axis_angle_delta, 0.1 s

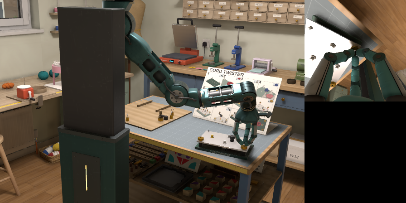R 286 -475 75, -1 0 -100, -100 6 1, 6, tips 0 -11 152, 10 6 153, -10 6 152. Base. Camera -1104 -643 651, 88 37 -29, 40 -92 2

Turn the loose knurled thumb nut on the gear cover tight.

position: 0.1 -0.1 -1.1; rotation: 0.00 -0.03 1.00 16.0; gripper: 0.6; thumb: 0.0 0.1 0.0; index: -0.1 0.0 0.0; middle: 0.1 0.0 0.1
base: 0.0 0.0 0.0
